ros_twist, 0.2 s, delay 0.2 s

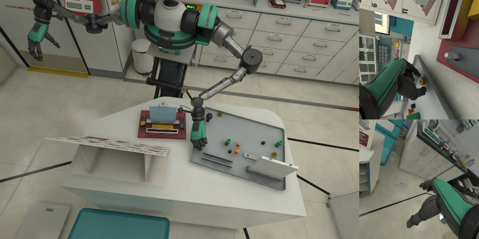R 399 -521 221, -1 0 -100, 98 -20 -1, 96, tips 15 -12 123, 21 106 124, 4 106 125, -13 107 122, -28 104 102. L 565 342 22, 11 56 -82, -99 15 -3, 19, tips 15 -23 124, 15 -70 125, 6 -43 74, -10 -40 66, -21 -39 60. Base. Camera 1013 278 868, -55 -8 -83, -26 96 8

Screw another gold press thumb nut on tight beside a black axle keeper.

right_twist: {linear: {x: 0.000, y: 0.000, z: 0.000}, angular: {x: 0.00, y: 0.00, z: 0.00}}
right_gripper: {position: 0.096}
right_thumb: {thumb_x: 0.000, thumb_y: 0.000, thumb_z: 0.000}
right_index: {index_x: 0.000, index_y: 0.000, index_z: 0.000}
right_middle: {middle_x: 0.000, middle_y: 0.000, middle_z: 0.000}
right_ring: {ring_x: 0.000, ring_y: 0.000, ring_z: 0.000}
right_little: {little_x: 0.000, little_y: 0.000, little_z: 0.000}
left_twist: {linear: {x: 0.000, y: 0.000, z: 0.000}, angular: {x: 0.00, y: 0.00, z: 0.00}}
left_gripper: {position: 0.009}
left_thumb: {thumb_x: -0.002, thumb_y: -0.011, thumb_z: 0.000}
left_index: {index_x: 0.003, index_y: 0.016, index_z: 0.000}
left_middle: {middle_x: 0.000, middle_y: 0.000, middle_z: 0.000}
left_ring: {ring_x: 0.000, ring_y: 0.000, ring_z: 0.000}
left_little: {little_x: 0.000, little_y: 0.000, little_z: 0.000}
cmd_vel: {linear: {x: 0.000, y: 0.000}, angular: {z: 0.00}}
